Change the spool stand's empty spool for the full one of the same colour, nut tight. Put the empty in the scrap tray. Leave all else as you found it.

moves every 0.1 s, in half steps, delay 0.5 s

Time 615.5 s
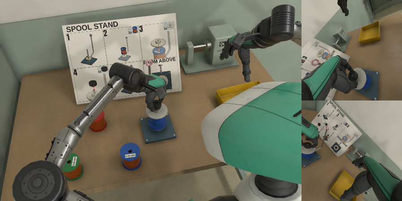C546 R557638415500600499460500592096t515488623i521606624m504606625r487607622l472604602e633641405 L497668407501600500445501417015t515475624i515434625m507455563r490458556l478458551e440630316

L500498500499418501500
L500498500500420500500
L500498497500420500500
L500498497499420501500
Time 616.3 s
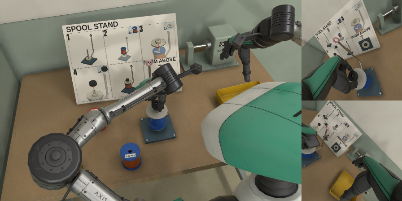C546 R557638415500600500460500592096t515488623i521606624m504606625r487607622l472604602e633641405 L497668407501600501555500416015t515475624i515434625m507455563r490458556l478458551e450616324

L501500499499426501500
L501498499499432499500
L500498500499436499500
L500500500500436500500
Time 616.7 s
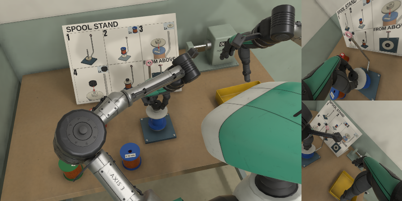C546 R557638415500600500460500592096t515488623i521606624m504606625r487607622l472604602e633641405 L497667407501600501592499462015t515475624i515434625m507455563r490458556l478458551e461613335

L501500499500438500500
L501498499500438500500
L500498500500438500500
L500498500500452500500
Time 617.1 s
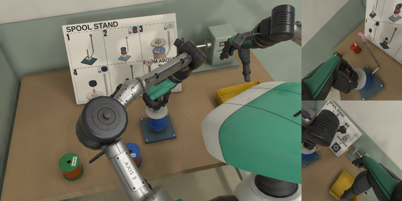C546 R557638415500600500460500592096t515488623i521606624m504606625r487607622l472604602e633641405 L497667407501600501599499517015t515475624i515434625m507455563r490458556l478458551e470614344

L500498500500476500500
hold
hold
L500500500500500500500t503488498r499499500
